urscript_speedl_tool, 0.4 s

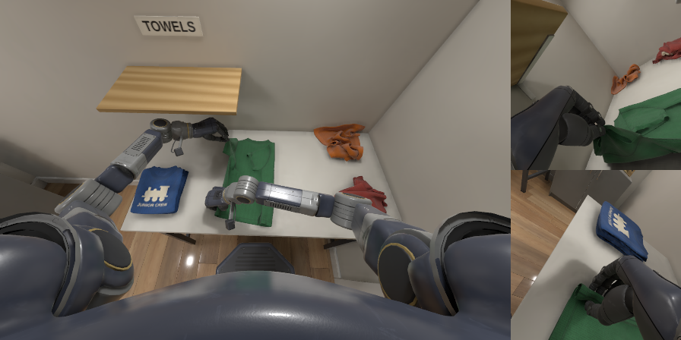R -148 675 210, -3 100 0, -98 -3 18, 15, tips 15 31 124, 21 62 125, 4 61 125, -12 62 121, -28 61 110. L -126 559 474, 56 81 18, -77 59 -24, 0, tips 15 -40 125, 21 -52 126, 4 -47 126, -12 -47 122, -28 -49 109. Base. Head 0 60. Camera 695, 0 87 50, 100 0 0

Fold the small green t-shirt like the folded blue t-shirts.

speedl(in_tool([0.000, 0.003, -0.001, 0.00, 0.00, 0.00]), a=5) # right
rq_move(247) # right
set_thumb([0.000, 0.013, 0.000]) # right
set_index([0.000, -0.012, 0.000]) # right
set_middle([-0.001, -0.015, 0.000]) # right
set_ring([0.000, -0.012, 0.000]) # right
set_little([-0.001, -0.019, 0.000]) # right
speedl(in_tool([0.000, 0.000, 0.000, 0.00, 0.00, 0.00]), a=5) # left
rq_move(255) # left
set_thumb([0.000, 0.000, 0.000]) # left
set_index([0.000, 0.000, 0.000]) # left
set_middle([0.000, 0.000, 0.000]) # left
set_ring([0.000, 0.000, 0.000]) # left
set_little([0.000, 0.000, 0.000]) # left
set_base([0.000, 0.000, 0.000])
set_head([0.00, 0.00])
